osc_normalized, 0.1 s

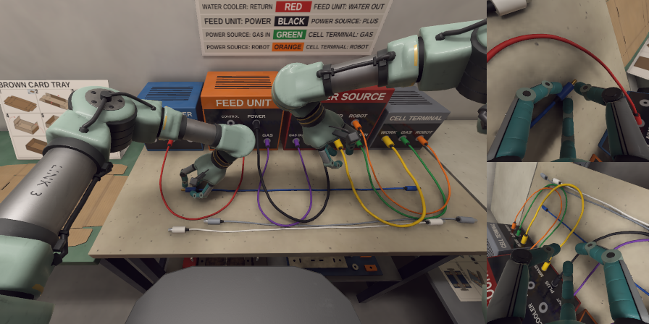R 496 -251 169, 1 -65 -76, 0 76 -65, 28, tips 0 -22 146, 19 11 147, -19 11 147. L 504 161 25, 0 64 -77, 0 77 64, 23, tips 0 20 146, 17 -9 146, -17 -10 147. Base. Head 0 45. Camera 109 0 530, 71 0 -71, 0 -100 0

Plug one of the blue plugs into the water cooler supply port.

[0.000, 0.000, 0.000, 0.000, 0.000, 0.000, 0.60, 0.000, 0.000, 0.000, 0.000, 0.000, 0.000, 0.000, 0.000, 0.000, 0.000, -0.005, -0.005, 0.000, 0.000, 0.000, 0.67, 0.000, 0.000, 0.000, 0.000, 0.000, 0.000, 0.000, 0.000, 0.000, 0.000, 0.000, 0.000, 0.000, 0.000]
